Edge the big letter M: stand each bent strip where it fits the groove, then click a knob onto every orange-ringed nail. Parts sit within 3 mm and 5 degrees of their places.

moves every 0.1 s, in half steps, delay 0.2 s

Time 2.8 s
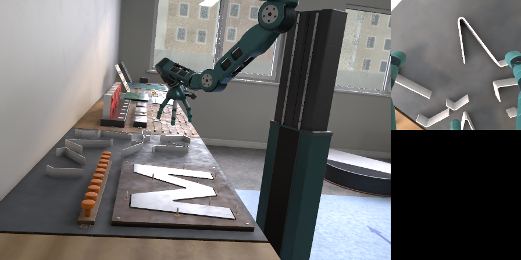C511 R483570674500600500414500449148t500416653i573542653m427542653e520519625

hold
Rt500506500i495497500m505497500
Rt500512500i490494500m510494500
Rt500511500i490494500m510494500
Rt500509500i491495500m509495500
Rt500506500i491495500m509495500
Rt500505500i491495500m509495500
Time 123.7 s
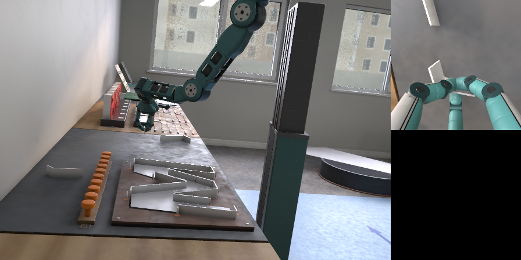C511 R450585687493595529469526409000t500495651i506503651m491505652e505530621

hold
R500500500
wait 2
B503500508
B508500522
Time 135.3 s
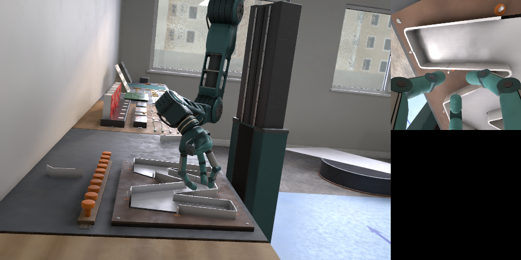C511 R512584506527596499425521562036t500474653i523513652m477513652e515541574

R378500539503522512500
R378500539503520512500
R378500539503520510500
R378500541503522510500
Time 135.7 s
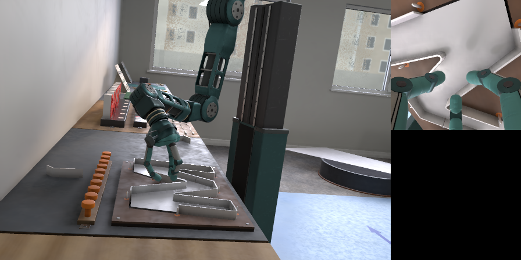C511 R486584514520598496435517574036t500473653i523513652m477513652e510541575

R378500541505522509500
R378500539505522509500
R378500539503522510500
R380500539503522510500
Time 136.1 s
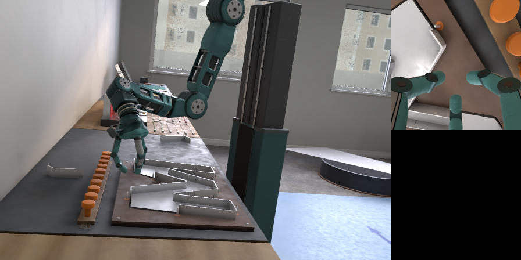C511 R460584523514599495447511584036t500473653i523513652m477513652e499538573

R380500539505522509500
R380500539505522509500
R386500538505520509500
R395502535505520509500
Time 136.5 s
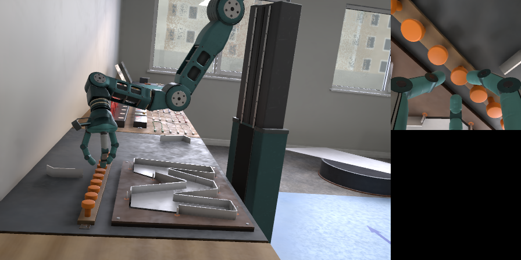C511 R433585532507600496461506592036t500473653i523513652m477513652e484532572

R415516527505516507500
R438528520503510506500
R465532510502506504500
R486528504
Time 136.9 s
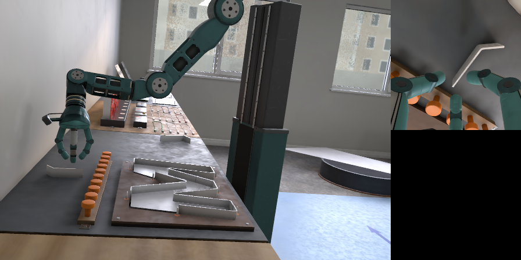C511 R411586539502600499474501597036t500473653i523513652m477513652e469523573

R498516500
R500504500
hold
hold
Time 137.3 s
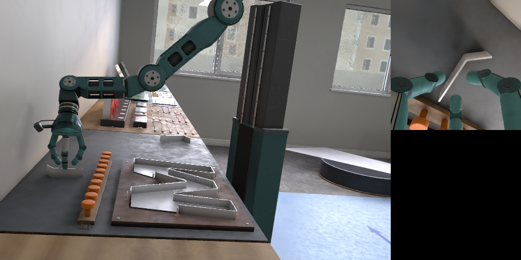C511 R406592541500600500477500597036t500473653i523513652m477513652e465519573

R500510500t500506500i496497500m504498500
R502518500
R500524500t500506500i496497500
R500524500t500506500i495497500m504498500
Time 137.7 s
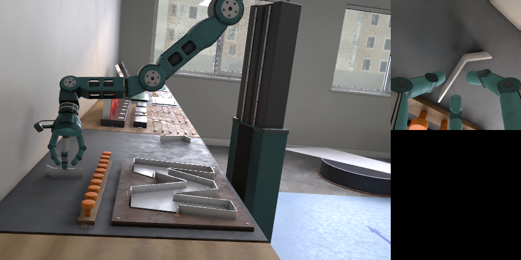C511 R406592541500600500477500597034t500475653i522513653m478513652e464519573

R500520500t500505500m504498500
R500512500t500506500i495497500m504498500
Rt500506500i495497500m504498500
Rt500505500i495497500m504498500
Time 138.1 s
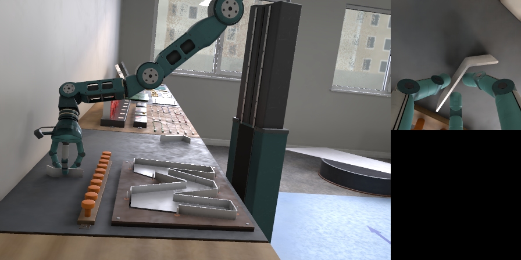C511 R406597541500600500477500597021t500483653i517510653m482510652e462517572

Rt500506500i495497500m504498500
Rt500506500i495497500m504498500
Rt500501499i499499499m504498500
Rt500500499m505497500
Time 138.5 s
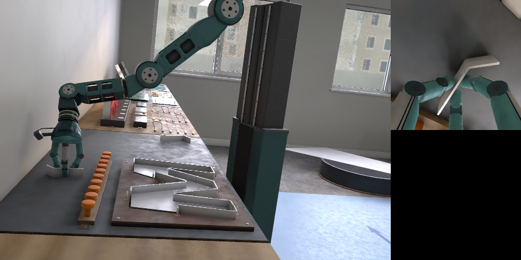C511 R406598541500600500477500597010t500489653i512507653m487508652e462517572

Rm506497500
Rm506497499
Rm506496499
Rt500515492i484491490m518490488
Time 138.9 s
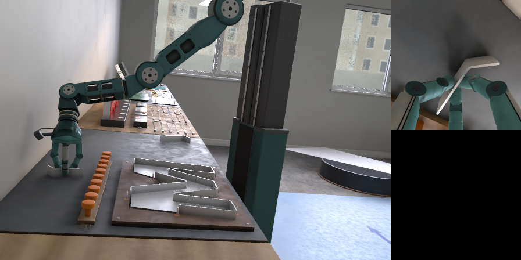C511 R406598541500600500477500597007t500489653i511506652m490506654e462517572

Rt500528482i469482475m531482472
Rt500537471i462478461m538478456
Ri466480465m537479459
R500500500i465480463m536479460
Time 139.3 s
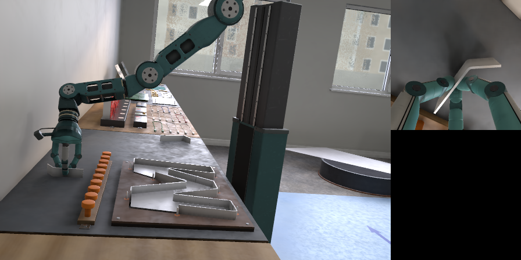C511 R406598541500600500477500597000t500490653i506504650m495503652e462517572

Rt500535473
R500492500m536479461
R500482500
R500468500
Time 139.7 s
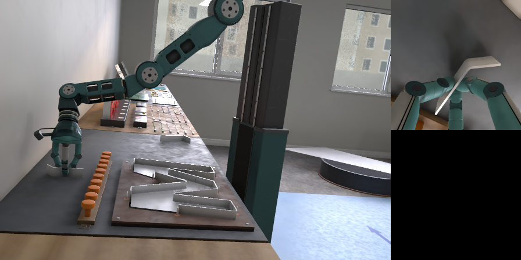C511 R406598541500600500477500597000t500490652i506503649m495503651e462517572

R500454500
R502448500
R502448500
R502462500
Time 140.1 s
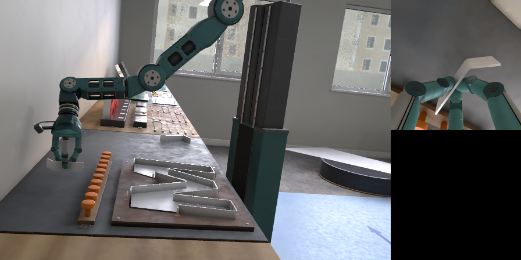C511 R406591541500600500477500597000t500490652i506503649m495503651e465519573

R500476500m535478461
Rt500535472m535478461
R498496500m535478461
Rm535478461
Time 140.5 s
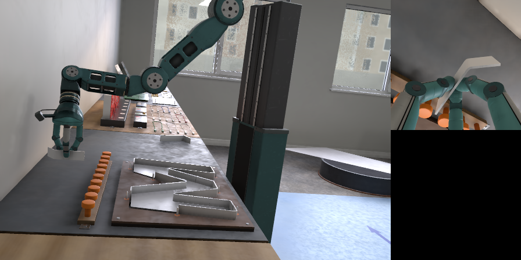C511 R406583541500600500477500597000t500490652i506503649m495503651e467521573

Rm535478461
R502500500500502500500m535478462
R510500503500504500500m535478462
R525500505500508500500m535478462
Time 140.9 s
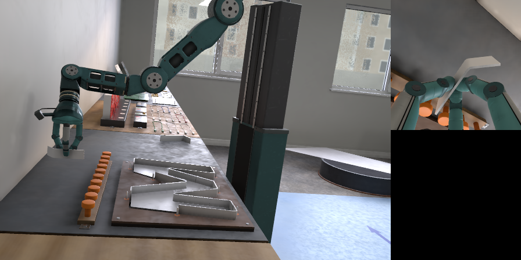C511 R406582541500600500477500597000t500490652i506503649m495503651e466521573

R548500512500518500500t501536472m535478462
R575500519500526500500t501536472m535477462
R600502526500534500500t501536472m535477462
R616502528500542500500t501536472m534477462
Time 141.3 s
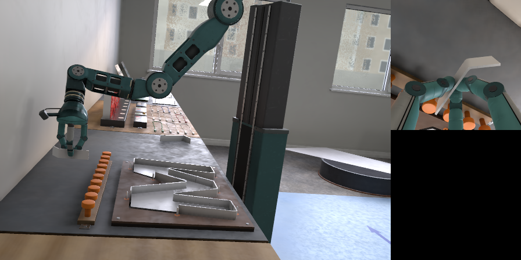C511 R411582542500600500484500599000t500490652i506503649m495503651e473526575

R625500531500546500500t501536472m534477462
R627500531500546500500t501536472m534477462
R627502531500544498500t501536472m534477463
R619502530500542498500t501536472m534477463
